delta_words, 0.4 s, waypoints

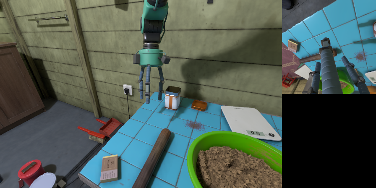R 23 301 503, -6 95 -32, 21 33 92, 80. Camera 451, -2 48 87, 100 5 0

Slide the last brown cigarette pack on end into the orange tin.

R left 110 down 27 near 124 tipnear 17 ccw 13 tipleft 2
